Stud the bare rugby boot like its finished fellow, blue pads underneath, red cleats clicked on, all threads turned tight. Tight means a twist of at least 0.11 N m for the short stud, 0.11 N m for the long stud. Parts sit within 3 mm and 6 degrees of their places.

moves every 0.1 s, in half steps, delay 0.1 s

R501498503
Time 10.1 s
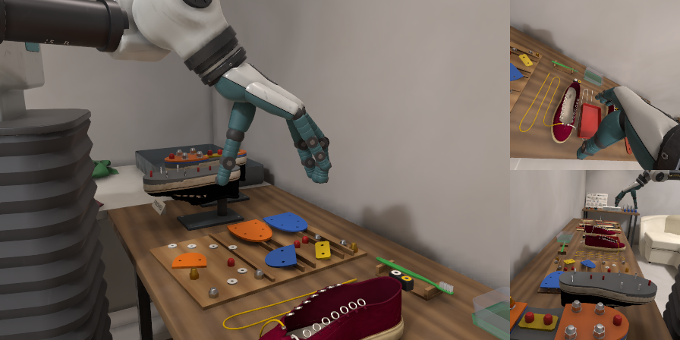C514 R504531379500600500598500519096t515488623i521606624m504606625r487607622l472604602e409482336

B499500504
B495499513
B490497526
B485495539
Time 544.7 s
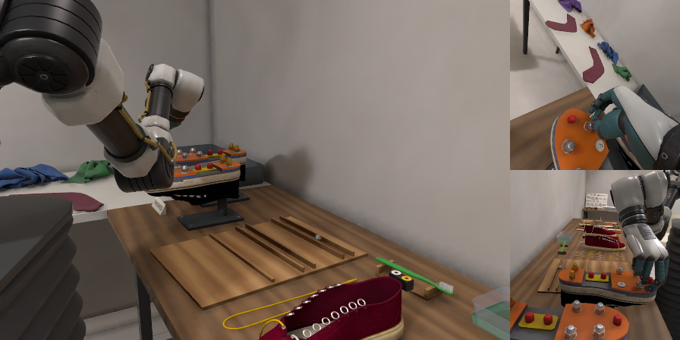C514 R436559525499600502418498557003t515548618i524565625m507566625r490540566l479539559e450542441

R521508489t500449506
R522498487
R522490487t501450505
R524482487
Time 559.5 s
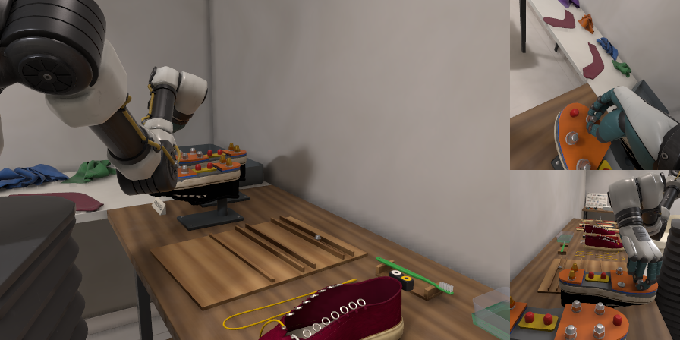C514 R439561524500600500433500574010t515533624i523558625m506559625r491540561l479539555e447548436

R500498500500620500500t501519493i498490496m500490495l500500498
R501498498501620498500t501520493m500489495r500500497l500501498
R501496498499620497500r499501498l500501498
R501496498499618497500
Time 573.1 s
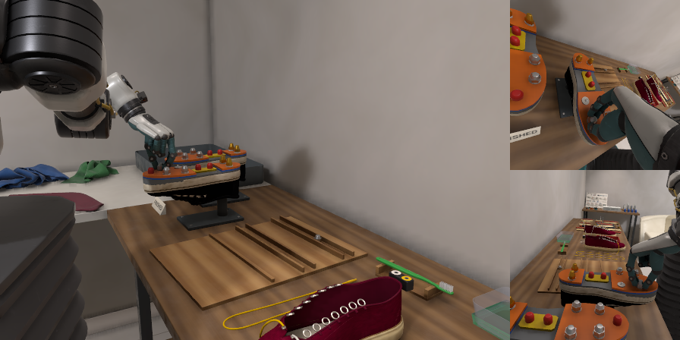C514 R439561524500600500597500476011t512532625i524557625m507561626r490543556l478542551e420519450

Rt500496500i500504500m501505500
hold
R498498495500500500500i500502500
R499498497
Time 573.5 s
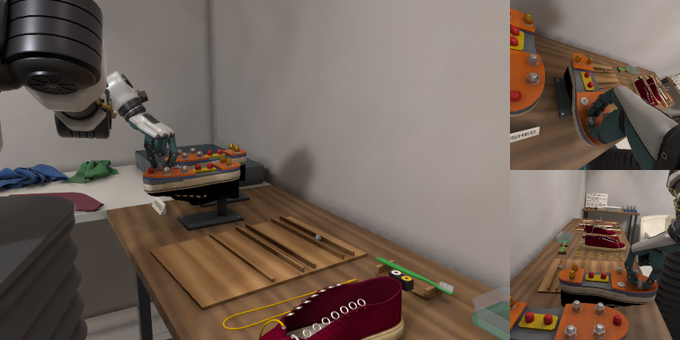C514 R439561524500600500597500476019t512529625i524560625m508565626r490543556l478542551e420519450

R499498497500498500500t501500499i500502500m499500499r500500503l500499501
R498498499500478500500t502500500i500503501r500498506l501498505
R497498497500452500500m499499500r500496505l500498504
R497498497500436500500t502500500r500498505l501498506
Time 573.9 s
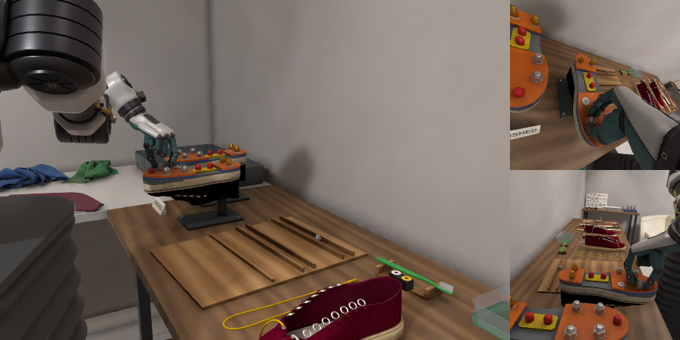C514 R439561524500600500600500491021t514529624i524564625m507565625r490541561l478540554e420525447

R499496496500424500500r500499505
R499496497502406501500r500501503l501500504
R499496497502392501500r500500502l500500502
R499496497501386498500
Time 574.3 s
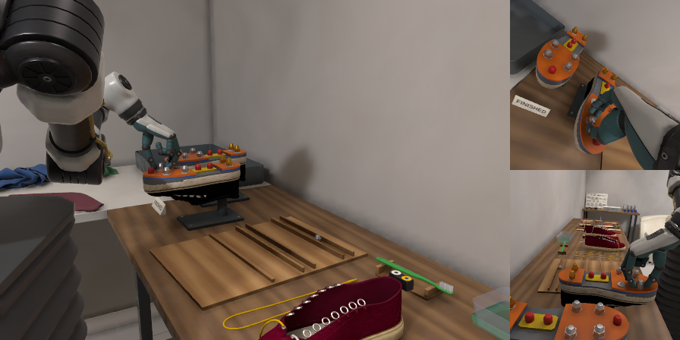C514 R439561524499600500586501551020t515529624i524564626m507564626r490540565l479539559e420542436

R499496497501384498500
R499496497501384498500
R498494499503398499500
R498494499503438499500
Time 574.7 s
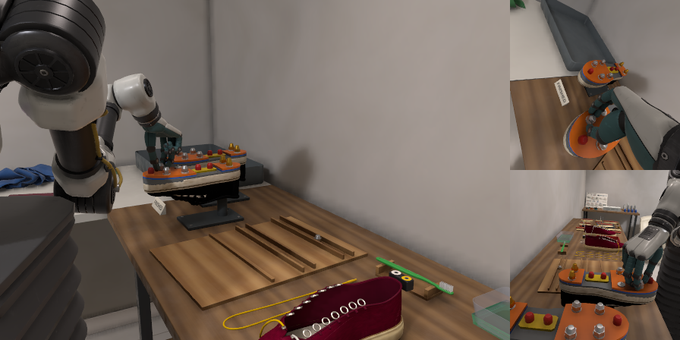C514 R439561524500600500525500597020t515529624i524564626m507564626r490540566l478539559e428551431

hold
hold
hold
Rt500503501i500495500m499496500
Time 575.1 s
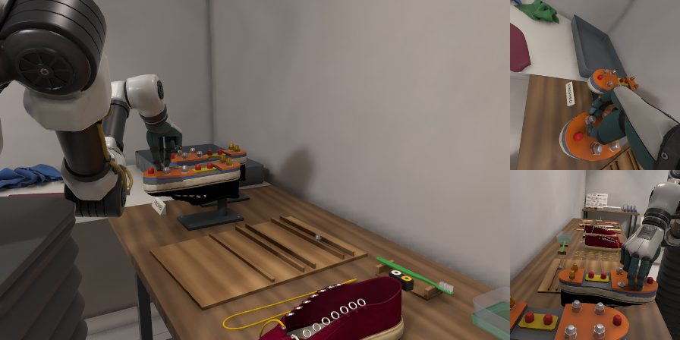C514 R439561524500600501515499599020t515529624i524564626m507564626r490540566l478539559e430551431

Rt500504501i500494500m499494500
Rt500505500i500494500m500494500
Rt500502500i500494500m500494500
Rt500501499i500499499m500494499
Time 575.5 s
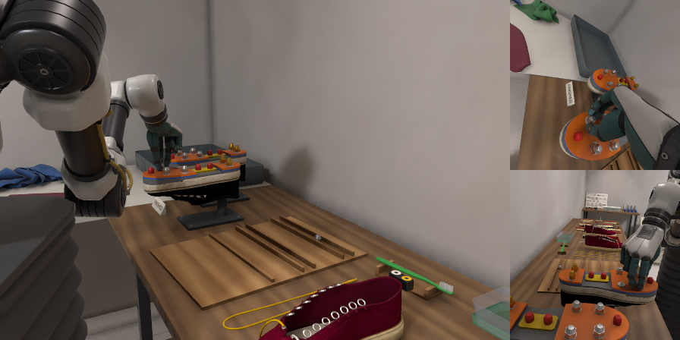C514 R439561524500600501515499599013t515531625i524559626m506559626r490540566l478539559e430551431

Rt500505499i499496499m500498499
Rt501515496i498493497m500496497r500500499l501500499
Rt502523492i498489496m499492495r500500497l501500497
R499496497500504500500t502519494i498490497m499493497
R499498497500538500500r500500497
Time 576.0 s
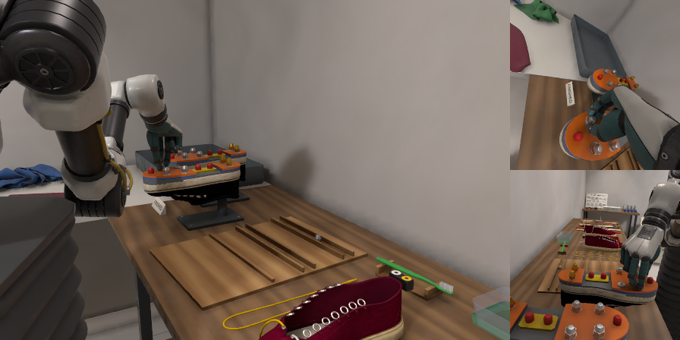C514 R439561524500600501516499599010t514533625i524558626m506557625r490540565l479539558e430551431

R499498497500582500500i498490496r500500497l501501498
R497498497498610499500t504518494i498489496m500493497l501501498
R497498497498616499500t507520493m500491496r500500497l501501498
R499496497500616500500t509522492i497489496m500489494r500501497l500500498
